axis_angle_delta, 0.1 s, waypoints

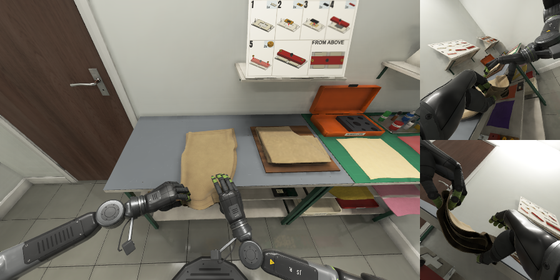R 388 -27 35, 83 32 -45, 42 16 89, 85, tips 16 -3 124, 21 96 126, 4 96 125, -12 97 121, -28 95 107. L 337 91 43, 28 -56 -78, -35 70 -62, 2, tips 16 -42 123, 21 -59 125, 4 -59 125, -13 -54 122, -27 -56 109. Base. Head 0 41. Camera 103 1 583, 71 0 -70, 0 -100 0

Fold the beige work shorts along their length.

right position: 0.0 -0.1 0.3; rotation: 0.02 1.00 0.03 0.3; gripper: 8.4; thumb: -0.1 0.1 0.0; index: 0.0 0.0 0.0; middle: 0.0 0.0 0.0; ring: 0.0 0.0 0.0; little: -0.1 0.3 -0.1
left position: 0.0 -0.1 -0.3; rotation: -0.88 -0.47 -0.05 0.7; gripper: 0.0; thumb: 0.0 -1.1 -0.4; index: -0.1 0.9 -0.3; middle: 0.0 0.4 -0.2; ring: 0.0 0.0 -0.1; little: 0.0 0.0 0.0
base: 0.0 0.0 0.0
head: 0.1 0.0
